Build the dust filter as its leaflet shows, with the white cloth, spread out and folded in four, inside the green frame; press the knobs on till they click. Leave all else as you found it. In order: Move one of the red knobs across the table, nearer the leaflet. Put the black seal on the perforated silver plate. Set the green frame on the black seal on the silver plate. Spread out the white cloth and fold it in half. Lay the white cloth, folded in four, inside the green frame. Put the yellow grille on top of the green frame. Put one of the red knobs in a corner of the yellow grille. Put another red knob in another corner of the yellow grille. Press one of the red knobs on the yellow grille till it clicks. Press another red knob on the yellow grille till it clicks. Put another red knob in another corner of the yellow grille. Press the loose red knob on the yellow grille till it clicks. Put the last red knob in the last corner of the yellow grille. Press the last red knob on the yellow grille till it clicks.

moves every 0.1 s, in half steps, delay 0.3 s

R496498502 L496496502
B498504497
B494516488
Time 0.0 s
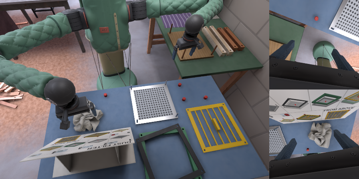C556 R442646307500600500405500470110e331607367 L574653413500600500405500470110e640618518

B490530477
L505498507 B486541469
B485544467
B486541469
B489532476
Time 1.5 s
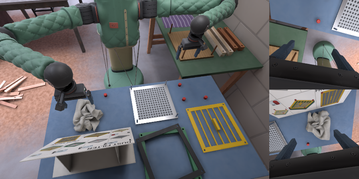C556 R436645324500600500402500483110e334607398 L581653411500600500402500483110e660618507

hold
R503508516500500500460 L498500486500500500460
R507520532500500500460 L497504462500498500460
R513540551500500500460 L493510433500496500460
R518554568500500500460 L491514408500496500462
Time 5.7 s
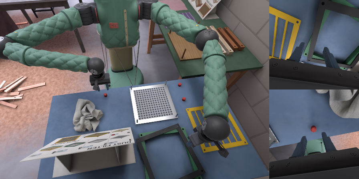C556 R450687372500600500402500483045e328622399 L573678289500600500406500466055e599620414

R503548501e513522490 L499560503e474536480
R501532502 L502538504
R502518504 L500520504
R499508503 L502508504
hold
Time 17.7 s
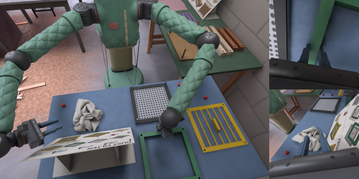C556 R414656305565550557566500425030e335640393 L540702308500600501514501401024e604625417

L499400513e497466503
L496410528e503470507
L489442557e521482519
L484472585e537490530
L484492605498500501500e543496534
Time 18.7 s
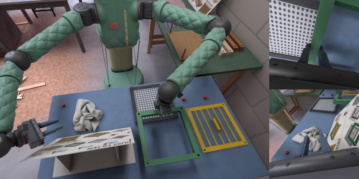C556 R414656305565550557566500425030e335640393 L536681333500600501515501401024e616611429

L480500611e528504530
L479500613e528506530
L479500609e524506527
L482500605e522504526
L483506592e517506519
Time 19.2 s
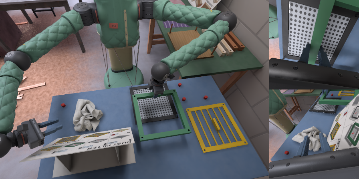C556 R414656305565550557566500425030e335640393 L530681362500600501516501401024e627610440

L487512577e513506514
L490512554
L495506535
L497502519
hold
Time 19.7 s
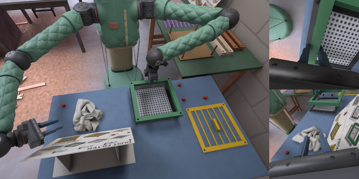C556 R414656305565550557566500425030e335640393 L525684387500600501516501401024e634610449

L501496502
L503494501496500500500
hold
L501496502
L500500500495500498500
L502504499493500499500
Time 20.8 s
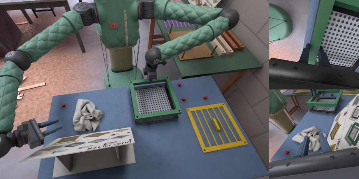C556 R414656305565550557566500425030e335640393 L525687389500600499516499401024e635611449

L501538502
L501532502e493514488
L503522501e491508489
Le493508490
L501498502
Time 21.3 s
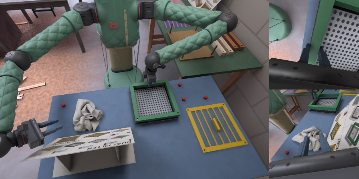C556 R414656305565550557566500425030e335640393 L525695389500600499516499401024e634616448

hold
hold
L503498501500500500514
hold
hold
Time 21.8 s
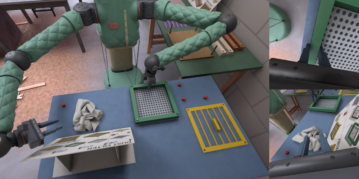C556 R414656305565550557566500425030e335640393 L525699389500600499516499401024e634616447

hold
L501494502
L501480502
L501462502
L498434501
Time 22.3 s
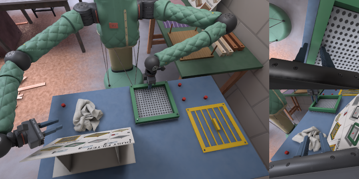C556 R414656305565550557566500425030e335640393 L525699389500600499516499401038e634616447

L492416497500502500486
L473426483500510500500
L453452466500518500500e452476449
L431472449500524500500
L420484438500526500500
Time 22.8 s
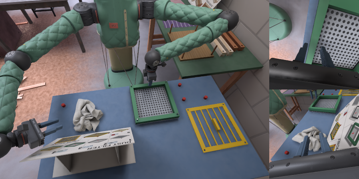C556 R414656305565550557566500425030e335640393 L524686388500600498516498401038e634611448

L417492437499528498500
L418492439499530498500e417500422
L419490441498530501500e415502427
L418488439498528501500e415506432
L417490437498528501500e410516432
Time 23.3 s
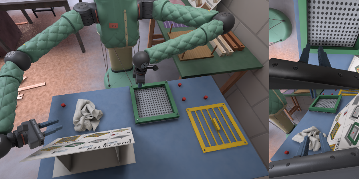C556 R414656305565550557566500425030e335640393 L506680374501600499495499400024e618607432

L417492437500528500500e407518435
L420492438500528500500e408516441
L417492437498530501500e402516444
L418498439498528501500e405518449
L417504437498528501500
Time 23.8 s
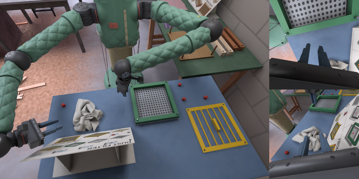C556 R414656305565550557566500425030e335640393 L484678358501600499469499405024e596607415

L420510438498528501500
L420514440498528501500
L422514440498528501500e395532462
L426512442500526500500
L443508457498520501500
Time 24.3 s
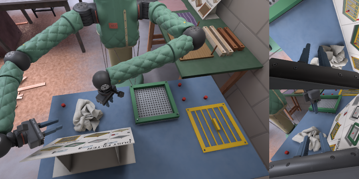C556 R414656305565550557566500425030e335640393 L462679341500600499445499416024e572610403

L462506473498514501500
L486500487
hold
hold
hold
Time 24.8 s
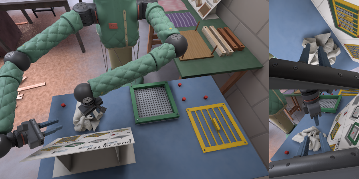C556 R414656305565550557566500425030e335640393 L445682328500600499430499429024e552615397

L499512503
L500526504500502500500
L500544504
L502550504e481538491
L502546504500500500500e482534493
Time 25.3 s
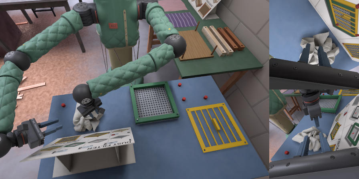C556 R414656305565550557566500425030e335640393 L444683327500600499429499429024e551616396

L502536504e482534493
L502524504e482526494
L501516502e482524494
hold
hold
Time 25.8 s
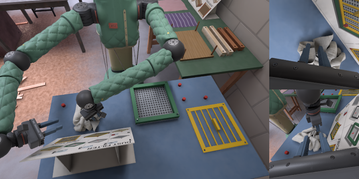C556 R414656305565550557566500425030e335640393 L444695327500600499428500430024e551622396

hold
L502498504500500500476
hold
hold
hold
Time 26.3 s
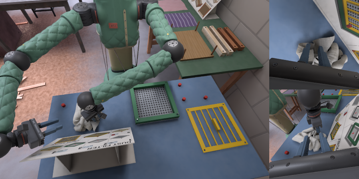C556 R414656305565550557566500425030e335640393 L444698327500600499428499430024e551623395

hold
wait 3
L503488501
L503480501
L502466504
L500452504500502500500
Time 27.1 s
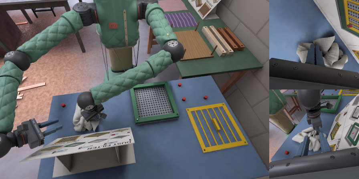C556 R414656305565550557566500425030e335640393 L444697327500600499428500430002e551623395

L500436506500506500500e485478500
L501422508500514500500
L500412511500524500500
L501406513500532500500
L500402515500538500500e488470503
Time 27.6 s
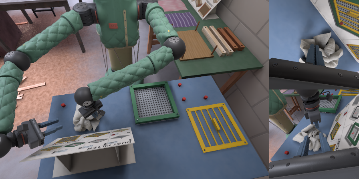C556 R414656305565550557566500425030e335640393 L444686328500600499426500432002e551618396

L499400518502542499500e484464504
L500396520502544499500e484466504
L500396520500544500500e484470504
L500400520500544500500e485468506
L500396520500546500500
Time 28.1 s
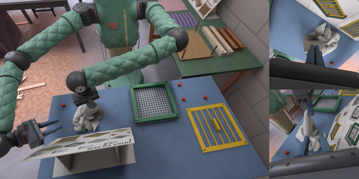C556 R414656305565550557566500425030e335640393 L444662331500600500409500459002e552607398

L499400518500544500500
L499400518500544500500
L498400520500544500500e474470505
L498398520499544498500e473466507
L500400520500542500500e469470504
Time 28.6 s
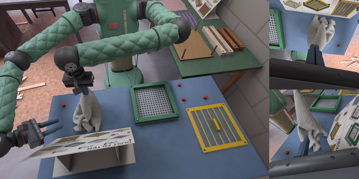C556 R414656305565550557566500425030e335640393 L443636336500600499400500499002e552596401

L500400520500542500500e469474504
L501412517500538500500e469478504
L500424515500534500500e468480502
L500448511500522500500e473482503
L501466508500514500500e477482503
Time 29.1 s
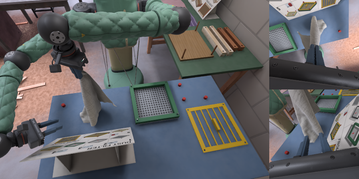C556 R414656305565550557566500425030e335640393 L442611340500600499407500537002e549585404

L500482506
L502492504
hold
hold
hold
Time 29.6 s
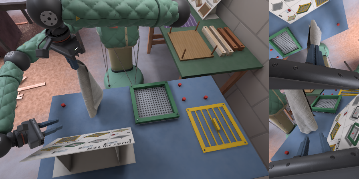C556 R414656305565550557566500425030e335640393 L442601342500600500414500551002e546578407

hold
L502496506
hold
L504496505
hold
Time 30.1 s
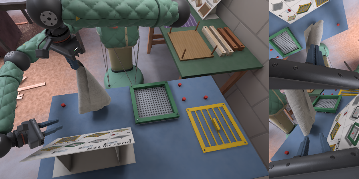C556 R414656305565550557566500425030e335640393 L442601342500600500414500550002e546578407

hold
hold
hold
hold
hold
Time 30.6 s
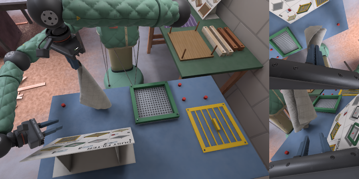C556 R414656305565550557566500425030e335640393 L442601342500600500414500550002e547578407

hold
hold
hold
hold
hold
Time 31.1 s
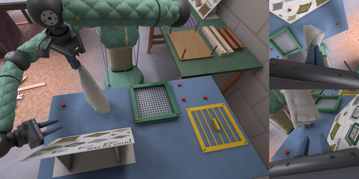C556 R414656305565550557566500425030e335640393 L442601342500600500414500550002e547578407

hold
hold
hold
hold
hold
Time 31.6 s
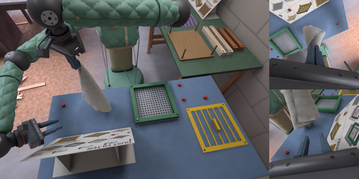C556 R414656305565550557566500425030e335640393 L442601342500600500414500550002e547578407

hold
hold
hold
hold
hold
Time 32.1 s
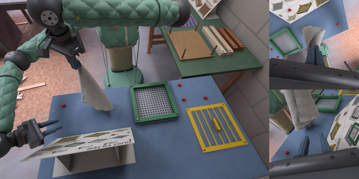C556 R414656305565550557566500425030e335640393 L442601342500600500414500550002e547578407

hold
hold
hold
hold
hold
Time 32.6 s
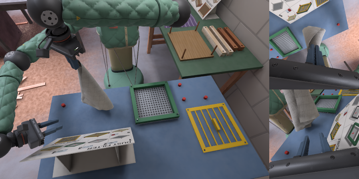C556 R414656305565550557566500425030e335640393 L442601342500600500414500550002e547578407

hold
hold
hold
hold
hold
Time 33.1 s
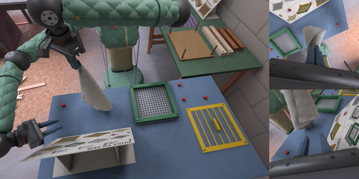C556 R414656305565550557566500425030e335640393 L442601342500600500414500550002e547578407

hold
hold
R504496516500510500500
R506500534500522500500
R505502559498538501500e416536564 L500496504
R507500577498554501500e389538593
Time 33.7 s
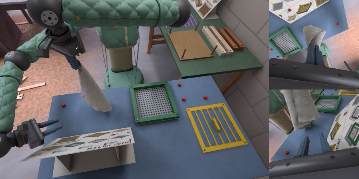C556 R414656305565550557566500425030e335640393 L442601342500600500414500550002e547578407

R507502588500562500500
R508502590499564498500
R510506589499564498500
R507504588500564500500
R504504587500564500500e424476617
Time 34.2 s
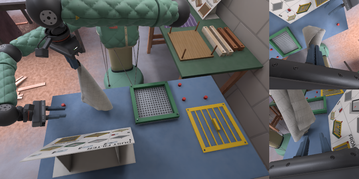C556 R416657322582551525529500404030e310645414 L442600342500600500414500550002e547578407

R501504584500560500500e436472610
R500500567499546498500
R501500548499530498500
R501500523500514500500
hold
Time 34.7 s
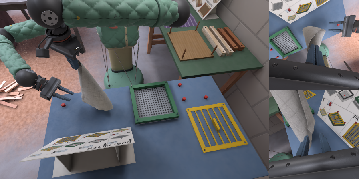C556 R417660344583551478474499403030e287640447 L442601342500600500414500550002e547579407

hold
R503496503500500500500
hold
hold
hold
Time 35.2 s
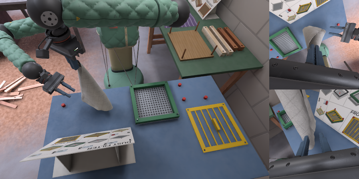C556 R416660348581551469465500406030e283639454 L442601342500600500414500550002e546579407

hold
hold
hold
hold
hold
hold
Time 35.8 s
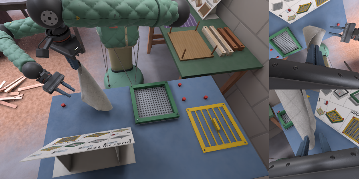C556 R416660348581550469465500406030e283639454 L442601342500600500414500550002e546579407

R514506498500500500497
R529516492
R546530485
R555536481500500500500
R554532484
R546524485
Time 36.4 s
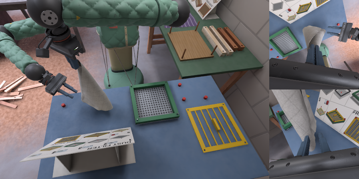C556 R420663347581550469465500406027e284639452 L442601342500600500414500550002e547579407

R533516490
R524510494
R513502499
hold
hold
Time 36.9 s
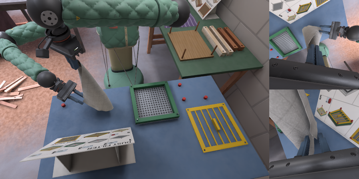C556 R431670342581550470465500406027e290643441 L442601342500600500414500550002e546579407

R502496504500500500473
hold
hold
hold
hold
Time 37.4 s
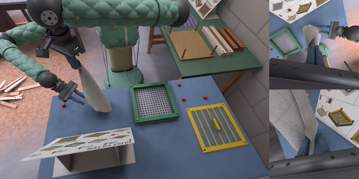C556 R432671342581550470465500406004e291643439 L442601342500600500414500550002e546579407

hold
hold
hold
hold
hold
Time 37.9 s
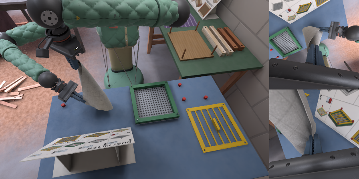C556 R432671342581550470465500406002e291643439 L442601342500600500414500550002e546579407

hold
hold
R499490507501498502500 L507498510500514500500
R493484514501496508500e501490497 L512502519500530500500e503506497
R485474526500494515500 L520506533500554500500e520490507
R480464535500492522500 L526506546500574500500e528498505
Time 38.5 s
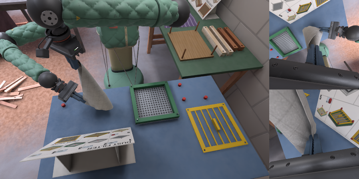C556 R432671342581550470465500406002e291643439 L442601342500600500414500550002e546579407

R475458539501490523500 L531508552500586500500e536522498
R473456540504488524500 L533514551500592500500e537520500
R475458539504488524500 L532514550502594499500e537508506
R473458540502488525500 L531512552502592499500e536516502
R471456540503488527500 L532510554500594500500e535530496
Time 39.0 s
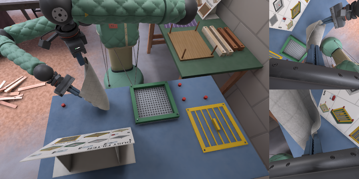C556 R428664348575561475471496404002e289638442 L447603350500600499451501587002e556578409

R471456540503488527500 L532510554500594500500e535512507
R474456541502488525500 L531512552500594500500e534508509
R474456541502488525500 L531510552499592498500e533524501
R473456540502488525500 L531512552499592498500e533516506
R473458538504488524500 L533514551502592499500e534508509
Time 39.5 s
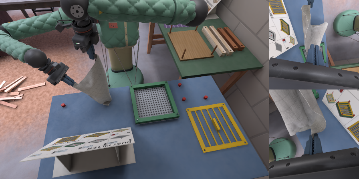C556 R420654358561578484482494402002e289633443 L455607363500600499533501594002e569580412

R471458540504488524500 L533512551502592499500e534524503
R471454540503488527500 L532512554502596499500e532536498
R471454538503488527500 L533512553500594500500e533516510
R471454538503488527500 L531512552500594500500e533514510
R471454540502488525500 L532512554500594500500e532530504
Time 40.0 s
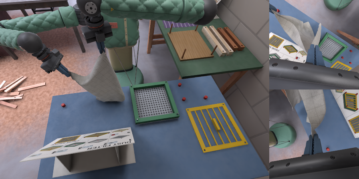C556 R412643368544589491494493400002e289628443 L463611376500600499592500538002e580583415

R473454540502490525500 L531512552502592499500e530516509
R471456538504490524500 L532512550502592499500e531514513
R469452539503488527500 L531510552500594500500e530530505
R471454538502488525500 L531514552500590500500e526552495
R475456534503490523500 L528510547500584500500e521550493
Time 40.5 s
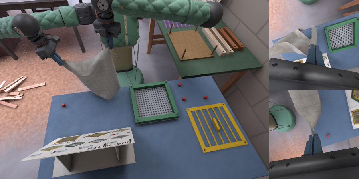C556 R404632378523597496505495400002e291622440 L471615389500600499590500456002e591587419

R483468527503492516500 L522508536502564499500
R488478518501494513500 L515504524502542499500
R494490511 L507502512500520500500
L502498506500506500500
R502496504 L502496504
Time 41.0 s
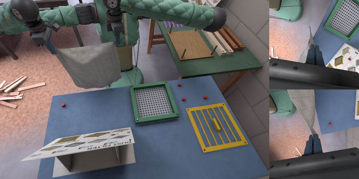C556 R397621387503600500515499401002e293617438 L478618401500600499535499406002e598595420

hold
hold
hold
hold
hold
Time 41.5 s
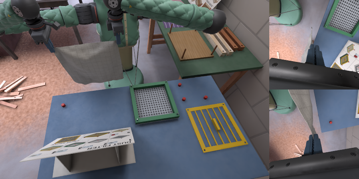C556 R396621388500600500516500401002e293616438 L479619402500600500526500404002e599597420

hold
hold
hold
hold
hold
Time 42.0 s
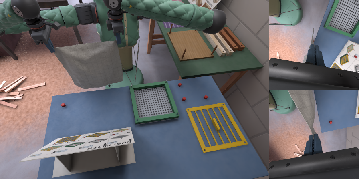C556 R396621388500600500516500401002e293616438 L479619402500600500527500404002e599597420

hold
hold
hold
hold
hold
